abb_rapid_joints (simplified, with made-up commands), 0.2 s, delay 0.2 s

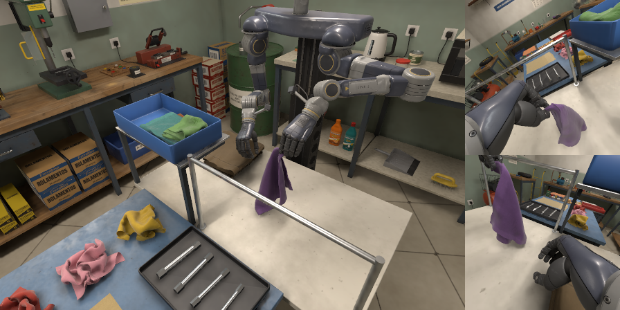R joints 24 -7 -56 110 1 -55 26, 393 62 137, 4 45 -89, 98 18 13, 29, tips 15 25 124, 21 69 125, 3 69 125, -12 69 121, -28 71 109. L joints 83 85 -91 118 60 -51 52, 478 279 299, 15 -20 -97, -99 -9 -14, 0, tips 16 -38 125, 22 -54 127, 1 -50 126, -12 -47 121, -27 -49 109. Torso joints 658. Base. Camera 1131 719 845, -55 -60 -58, -71 70 -5
T_ROB_R: MoveAbsJ [24.3,-7.3,-56.0,109.7,0.6,-55.1,25.5], v10, fine, tool0;
T_ROB_R: g_MoveTo 29.5;
T_ROB_R: Set_thumb [14.7,24.9,124.2];
T_ROB_R: Set_index [21.0,69.3,125.2];
T_ROB_R: Set_middle [3.5,69.4,124.8];
T_ROB_R: Set_ring [-12.3,69.5,121.2];
T_ROB_R: Set_little [-27.8,71.5,108.9];
T_ROB_L: MoveAbsJ [83.0,85.4,-91.3,117.7,60.4,-50.6,52.3], v10, fine, tool0;
T_ROB_L: g_MoveTo 0.0;
T_ROB_L: Set_thumb [16.0,-38.2,125.2];
T_ROB_L: Set_index [22.5,-54.3,126.8];
T_ROB_L: Set_middle [1.4,-50.5,125.7];
T_ROB_L: Set_ring [-12.3,-46.6,121.5];
T_ROB_L: Set_little [-27.3,-48.7,109.2];
Set_torso [657.5];
Set_base [0.0,0.0,0.0];

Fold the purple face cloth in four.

T_ROB_R: MoveAbsJ [24.3,-7.3,-56.0,109.6,0.7,-55.1,25.5], v10, fine, tool0;
T_ROB_R: g_MoveTo 29.2;
T_ROB_R: Set_thumb [14.8,24.6,124.2];
T_ROB_R: Set_index [21.0,68.9,125.2];
T_ROB_R: Set_middle [3.5,69.5,124.8];
T_ROB_R: Set_ring [-12.3,69.6,121.2];
T_ROB_R: Set_little [-27.7,71.6,108.9];
T_ROB_L: MoveAbsJ [83.0,85.4,-91.3,117.7,60.4,-50.6,52.2], v10, fine, tool0;
T_ROB_L: Set_thumb [20.8,-81.2,100.9];
T_ROB_L: Set_index [17.9,-26.3,112.9];
T_ROB_L: Set_middle [5.3,-39.5,118.7];
Set_base [0.0,-0.2,0.0];
